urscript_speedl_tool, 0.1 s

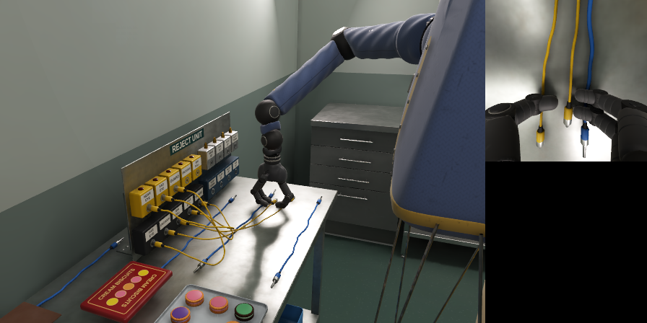R 99 686 1379, 1 100 2, -86 0 51, 24, tips 0 -24 158, 15 23 159, -15 23 159. Base. Camera 689, -1 35 94, 100 2 0

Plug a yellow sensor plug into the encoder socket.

speedl(in_tool([0.001, 0.004, 0.002, 0.00, 0.00, 0.00]), a=5)
rq_move(214)
set_thumb([0.000, 0.000, 0.000])
set_index([0.000, -0.002, 0.013])
set_middle([0.000, 0.000, 0.000])
set_base([0.000, 0.000, 0.00])
